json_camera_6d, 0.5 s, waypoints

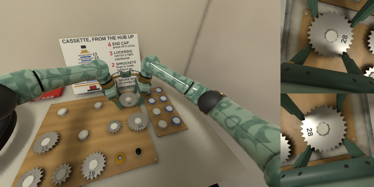R -21 23 597, -31 74 59, -24 -67 71, 90. L -113 37 580, 29 65 71, 24 67 -71, 89. Base. Head -14 43. Camera 440, 0 -73 -68
{"right": {"position": [-0.021, 0.023, 0.597], "rotation": [-0.919, -0.079, -0.386, -0.240, -0.666, 0.706], "gripper": 0.090}, "left": {"position": [-0.113, 0.037, 0.580], "rotation": [0.928, -0.370, -0.040, 0.235, 0.667, -0.707], "gripper": 0.089}, "base": [0.000, 0.000, 0.000], "head": [-0.248, 0.751]}

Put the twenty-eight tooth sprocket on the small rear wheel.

{"right": {"position": [-0.026, 0.024, 0.596], "rotation": [-0.920, -0.079, -0.385, -0.238, -0.668, 0.705], "gripper": 0.086}, "left": {"position": [-0.106, 0.037, 0.580], "rotation": [0.926, -0.374, -0.044, 0.235, 0.667, -0.707], "gripper": 0.088}, "base": [0.000, 0.000, 0.000], "head": [-0.248, 0.751]}
